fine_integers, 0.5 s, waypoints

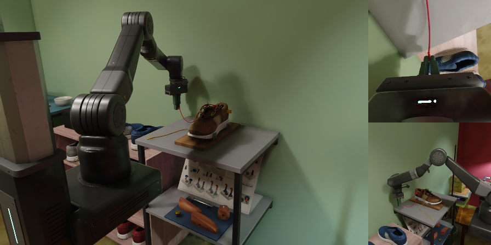R 711 211 869, -1 0 -100, -94 33 1, 5. Base. Camera -422 -623 1253, 78 54 -32, 57 -82 -3
71150,21052,86924,18099,-25625,-81,489,0,0,0

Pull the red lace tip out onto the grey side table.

72461,16925,81769,16873,-26475,-40,1989,-14,-8,0
